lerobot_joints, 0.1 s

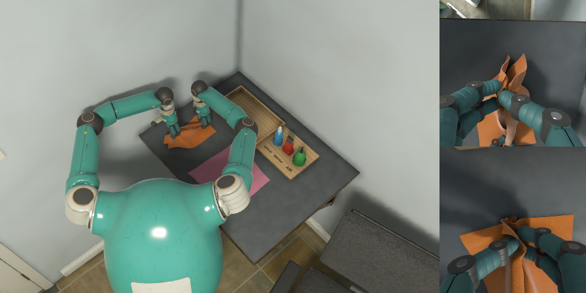R joints 87 38 -61 61 -105 87 6, 615 -160 18, 0 0 -100, -84 -54 0, 0, tips 0 -2 144, 12 14 147, -12 14 146. L joints 106 29 -78 76 -90 85 103, 523 -23 95, 0 0 -100, 83 55 0, 0, tips 0 -7 141, 12 -21 145, -12 -21 146. Torso joints 434. Base. Camera -540 -170 1550, 55 -3 -83, -8 -100 -2
{"right_j1.pos": 86.8, "right_j2.pos": 38.0, "right_j3.pos": -61.0, "right_j4.pos": 60.6, "right_j5.pos": -105.1, "right_j6.pos": 86.9, "right_j7.pos": 5.9, "right_grip.pos": 0, "right_thumb_x.pos": 0.0, "right_thumb_y.pos": -1.8, "right_thumb_z.pos": 144.0, "right_index_x.pos": 11.5, "right_index_y.pos": 13.6, "right_index_z.pos": 146.6, "right_middle_x.pos": -11.5, "right_middle_y.pos": 14.2, "right_middle_z.pos": 145.9, "left_j1.pos": 105.9, "left_j2.pos": 29.0, "left_j3.pos": -78.4, "left_j4.pos": 76.0, "left_j5.pos": -89.6, "left_j6.pos": 85.0, "left_j7.pos": 102.8, "left_grip.pos": 0, "left_thumb_x.pos": 0.0, "left_thumb_y.pos": -7.3, "left_thumb_z.pos": 140.8, "left_index_x.pos": 11.5, "left_index_y.pos": -20.7, "left_index_z.pos": 145.1, "left_middle_x.pos": -11.5, "left_middle_y.pos": -21.0, "left_middle_z.pos": 146.4, "t1.pos": 433.9, "forward.pos": 0.0, "left.pos": 0.0, "turn_left.pos": 0.0}

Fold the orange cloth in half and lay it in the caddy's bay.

{"right_j1.pos": 87.8, "right_j2.pos": 38.6, "right_j3.pos": -60.7, "right_j4.pos": 61.2, "right_j5.pos": -104.5, "right_j6.pos": 88.1, "right_j7.pos": 6.1, "right_grip.pos": 0, "right_thumb_x.pos": 0.0, "right_thumb_y.pos": 16.0, "right_thumb_z.pos": 133.5, "right_index_x.pos": 11.5, "right_index_y.pos": -3.7, "right_index_z.pos": 139.5, "right_middle_x.pos": -11.5, "right_middle_y.pos": 0.3, "right_middle_z.pos": 140.2, "left_j1.pos": 105.4, "left_j2.pos": 29.2, "left_j3.pos": -78.6, "left_j4.pos": 75.7, "left_j5.pos": -89.8, "left_j6.pos": 84.6, "left_j7.pos": 102.2, "left_grip.pos": 0, "left_thumb_x.pos": 0.0, "left_thumb_y.pos": -18.0, "left_thumb_z.pos": 134.0, "left_index_x.pos": 11.5, "left_index_y.pos": -9.8, "left_index_z.pos": 141.2, "left_middle_x.pos": -11.5, "left_middle_y.pos": -5.9, "left_middle_z.pos": 140.8, "t1.pos": 433.8, "forward.pos": -0.1, "left.pos": 0.1, "turn_left.pos": 0.0}
